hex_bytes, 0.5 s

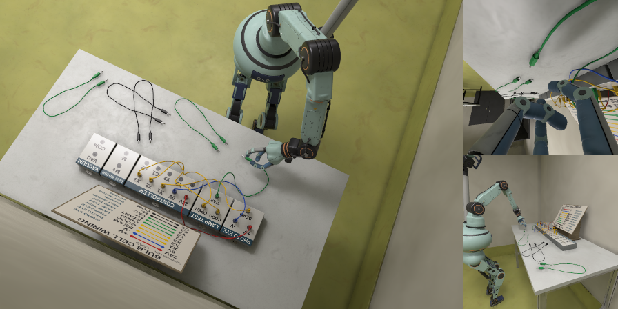R 247 1455 457, -71 70 3, -44 -41 -80, 33, tips 0 28 102, 19 12 146, -20 12 147. Base. Camera 1531, 11 95 30, 99 -11 0

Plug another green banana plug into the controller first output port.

8457C382A91F7E8C92C33800800800800800800800800800800800800
